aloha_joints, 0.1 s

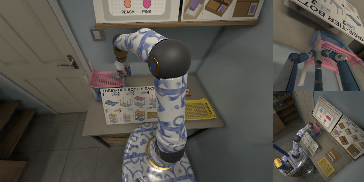R joints -11 19 9 94 -3 58 -61, 528 157 295, 15 5 -99, 13 99 7, 14, tips 0 -17 146, 14 8 146, -11 6 146. Torso joints 572. Base. Camera 13 140 788, 59 -9 -80, -15 -99 0
[-0.193, 0.334, 0.162, 1.647, -0.061, 1.009, -1.067, 0.10, 0.000, -0.017, 0.146, 0.014, 0.008, 0.146, -0.011, 0.006, 0.146, 0.572, 0.000, 0.000, 0.000]

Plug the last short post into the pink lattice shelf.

[-0.193, 0.334, 0.162, 1.648, -0.061, 1.009, -1.068, 0.12, 0.000, -0.018, 0.146, 0.014, 0.008, 0.147, -0.012, 0.006, 0.146, 0.572, 0.000, 0.000, 0.000]
